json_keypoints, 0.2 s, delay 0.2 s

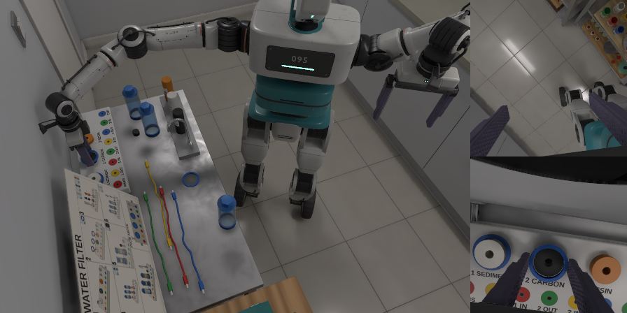R 418 -677 912, 0 0 -100, -85 -53 0, 61. L 325 297 1228, 0 0 -100, 0 -100 0, 128. Base. Camera 1058 -17 1962, -57 -11 -81, -20 98 0
{"right": {"points": [418.4, -677.5, 1032.3, 452.1, -656.0, 912.2, 383.7, -698.8, 912.4]}, "left": {"points": [325.3, 296.9, 1347.9, 325.3, 222.9, 1227.9, 325.3, 370.9, 1227.9]}, "base": [0.0, 0.0, 0.000]}

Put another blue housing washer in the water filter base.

{"right": {"points": [418.2, -677.5, 1018.3, 449.4, -657.6, 898.2, 386.1, -697.3, 898.4]}, "left": {"points": [325.1, 297.0, 1347.9, 325.2, 223.0, 1227.9, 325.1, 371.0, 1227.9]}}
